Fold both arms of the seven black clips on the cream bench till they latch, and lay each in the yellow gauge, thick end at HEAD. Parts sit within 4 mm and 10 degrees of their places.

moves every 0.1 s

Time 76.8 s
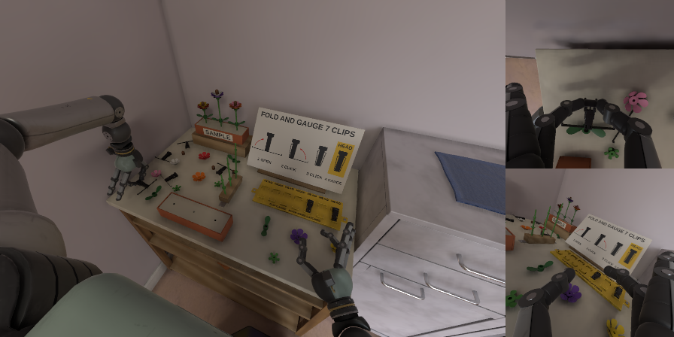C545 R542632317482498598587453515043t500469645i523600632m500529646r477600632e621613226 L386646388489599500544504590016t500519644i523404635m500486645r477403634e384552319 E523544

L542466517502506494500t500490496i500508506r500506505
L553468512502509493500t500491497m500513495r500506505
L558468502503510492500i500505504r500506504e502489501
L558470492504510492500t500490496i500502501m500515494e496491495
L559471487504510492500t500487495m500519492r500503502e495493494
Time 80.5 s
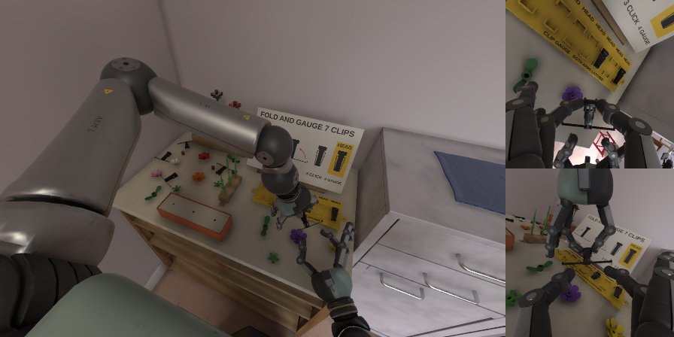C545 R542633318482498598587453514043t500468645i523600632m500529646r477600632e620614226 L536629337538590523589458516016t500518644i523418643m500484646r477423645e443539345 E523544

R494502513
R495500514e495502514
R497498513m500500501e497499514
R497498512
R497498511t500503500i500503497m500497500r500503497
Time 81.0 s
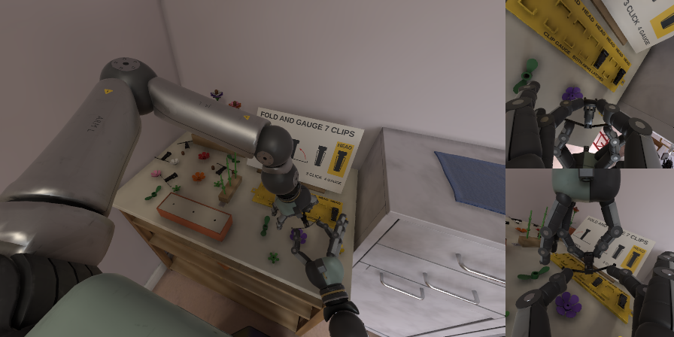C545 R539633325482495598588454513051t500465645i523600632m500534647r477600632e618615232 L536629338538590524589458516016t500518644i523420644m500484646r477423645e443539344 E523544

R498498509t500507500m500494500
R498498508t500510500m500499500
R498498508t500504500i500502498m500492499r500502498 Lt500490497i500501500m500516494
R498498507t500501499i500501499r500501499 Lt500487495m500519492
R499499505t500503499i500500499m500488498r500500499 Lt500485494i500502500m500523490
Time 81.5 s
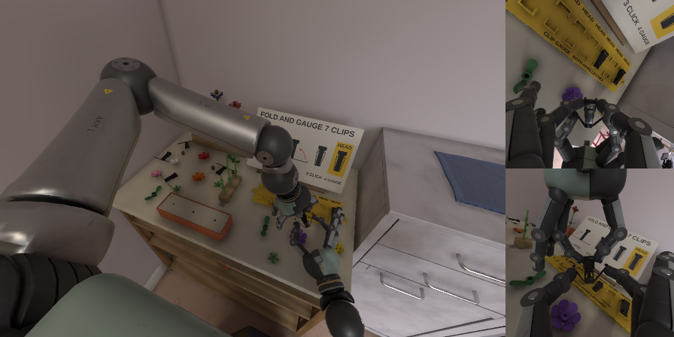C545 R538633330482495598588454513039t500471645i523598633m500528646r477598633e617615235 L536629338538589524589458516016t500519644i523421645m500485646r477423645e443539344 E523544

R499499504t500505499i500500499m500492499r500500499 Lt500483492m500526487
R499498503t500506499i500501500r500501499 Lt500480491m500529485
R499498502t500506499r500502498 Lt500478489m500532482
R499499501t500506499i500502498m500496499r500503498 Lt500479490
R499499501t500506499i500499500m500494499r500502498 Lt500477490m500533482
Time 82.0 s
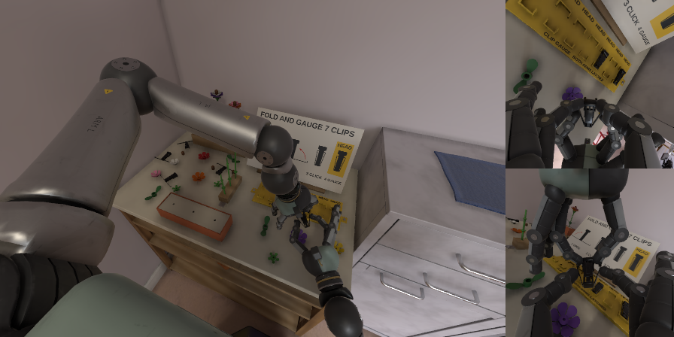C545 R538632331482495598588454513029t500475644i523597634m500522645r477594636e616615236 L536629338538589524589458516015t500518643i523422645m500485646r477423645e443539344 E523544

R499499501t500506499i500496503m500493499r500502498 Lt500478490
Rt500506499i500494504m500492499r500501499
Rt500507499i500494504m500491498r500501499
Rt500508498i500494504m500490497r500502499
Rt500509498i500495503m500490497r500501499
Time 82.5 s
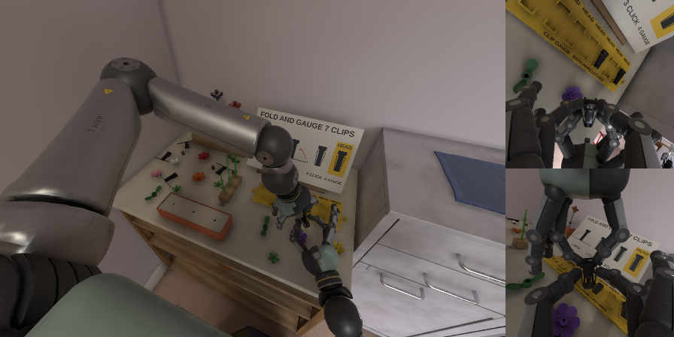C545 R538632331482495598588454513020t500479643i523590638m500516645r477592638e616615236 L536629338538589524589458516015t500517643i523422645m500485646r477423645e443539344 E523544

Rt500510498i500495503m500489497
Rt500510497i500496503m500488496r500499500 Lt500480491i500500501m500530484
Rt500511497i500496502m500487496r500496503 Lt500484493i500501501m500525488
Rt500505498i500499500m500493498r500498501 Lt500480491m500530484
R500499499t500499500i500502499m500500499r500501500 Lt500478490i500501500m500534482
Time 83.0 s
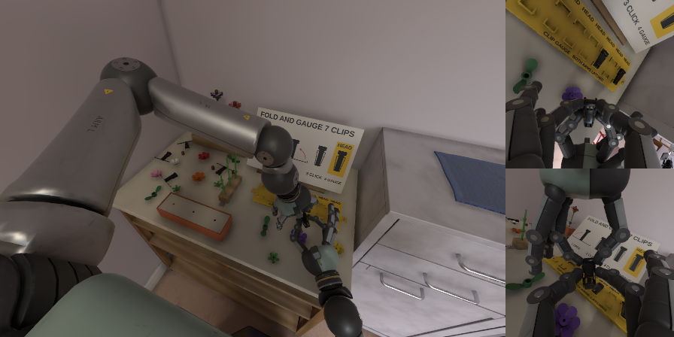C545 R538632331482495598588454513016t500481643i523584642m500515645r477591639e616615236 L536629337538589524589458516015t500518643i523423645m500485646r477423645e443539344 E523544

R500499498m500501500
Rt500499500 Lt500480491m500530484
R500500496t500499500m500501500 L499499500t500486494i500501501m500522490r500502500
R501500493t500499500m500501500 L498499502t500491497m500515494
R501501488t500495500i500501499m500505500r500500499 L500499509500502503500i500501500r500501500
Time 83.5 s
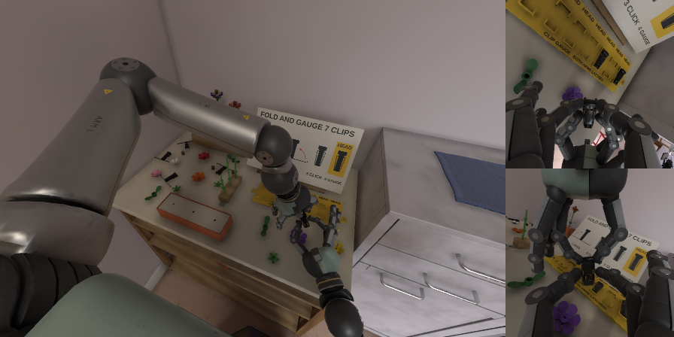C545 R538633330482495598588454513020t500479644i523588640m500516645r477593637e617615235 L536629338538590523589458516016t500518643i523423646m500485646r477424646e442539344 E523544

R502501481t500489500i500507495m500511501r500505496 L505500518501506508500i500500499r500499500
R505501475t500489501i500511492m500512502r500507494e507497487 L508503527502510513500i500499499r500498500
R507499471498500500500t500493501i500512491r500508493 L509508535502513517500t500489496m500517493
R507497476i500509493m500505501r500506495 L506513540502515519500t500486494m500521491
R503498488499500499500 L504516540502516518500t500484493i500499500m500524489
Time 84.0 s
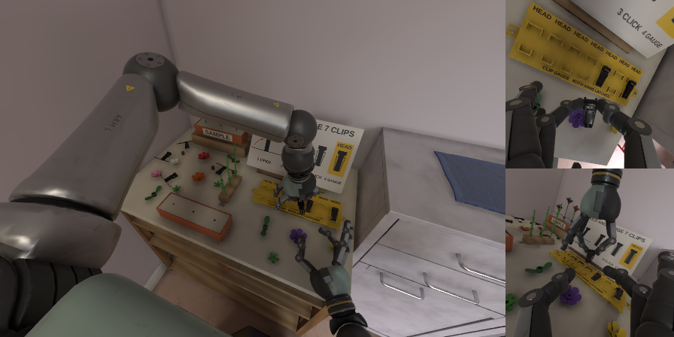C545 R541632318483497598588454514042t500469645i523599632m500528647r477600631e620613227 L539632354518596520598482496016t500518644i523423645m500485646r477423646e456537344 E523544

Rm500502500r500503498 L499519539502517515500t500481492m500527487e534502495
Ri500502499 L495520539503517512500t500479491m500531484e527503495
L491517533503515509500t500477489m500534481
L489512523503512506500
L490508514503508503500
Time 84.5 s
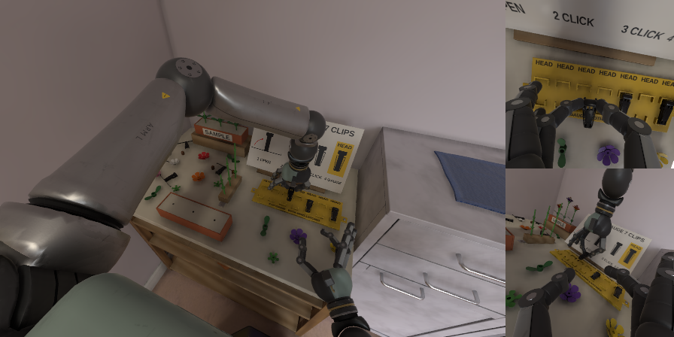C545 R541632317483498598587453514044t500469645i523602630m500530647r477603629e620613226 L536642373504598522595503468015t500517644i523422645m500485646r477423646e468539342 E523544

Ri500502498 L493504506502504501500t500480491m500531484
Ri500502498 L495501502t500486495i500502501m500522490r500501500
Lt500491497m500515494
hold
Li500499500
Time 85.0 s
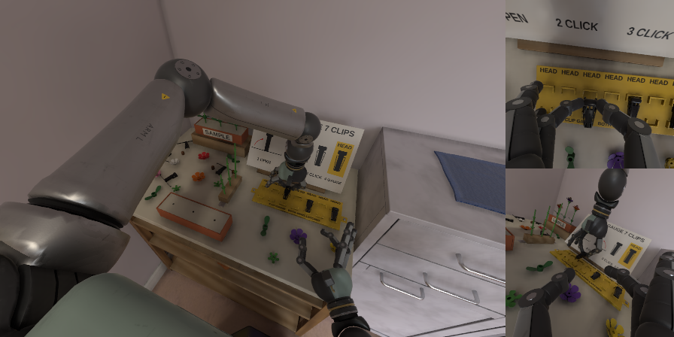C545 R541632318482497598587453514044t500469645i523601631m500530647r477603629e620613226 L534643375504597523593505465016t500518644i523424646m500484646r477424646e467539342 E523544

Lr500499500
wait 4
L497500500
hold
hold
hold
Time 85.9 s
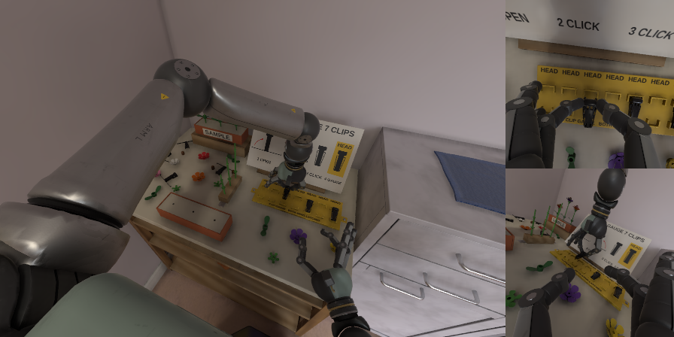C545 R541632318482497598587453514044t500469645i523601631m500530647r477603629e620613226 L534643375504597523594505465016t500518644i523422645m500484646r477423646e467539342 E523544

L500504501496501502500
L500508502492501503500
L499511501494501502500
L499512500
L499512499
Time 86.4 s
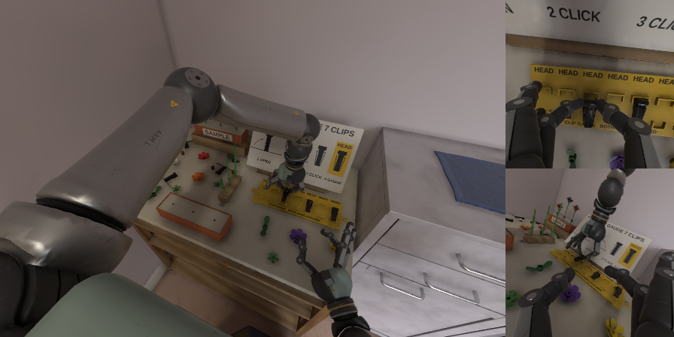C545 R541632317482498598587453514044t500469645i523601631m500530647r477603629e620613226 L534648376501599515593505463016t500518644i523422645m500484646r477423646e470543342 E523544

L499511499
L499508499
L499504499
L499502498
L498501497
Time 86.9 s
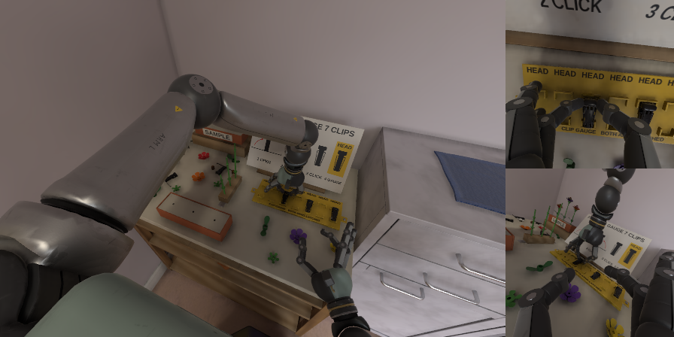C545 R541632317482498598587453514044t500469645i523601631m500530647r477603629e620613226 L534652376501599516593505463016t500518644i523422645m500484646r477423646e470545342 E523544

L498500496
L498500496t500491497m500513495
L498502497
L498503497t500492497
Lm500512496
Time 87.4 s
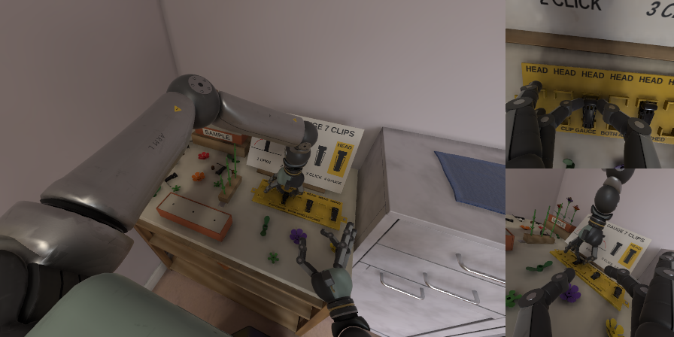C545 R541632317482497598587453514044t500469645i523601631m500530647r477603629e620613226 L534652375501599516593505463016t500518644i523422645m500484646r477423646e470546342 E523544

L498503497
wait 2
L499501497t500496498m500506498
L499499498t500499500m500501500
R499499499 Lt500501500m500499500
hold
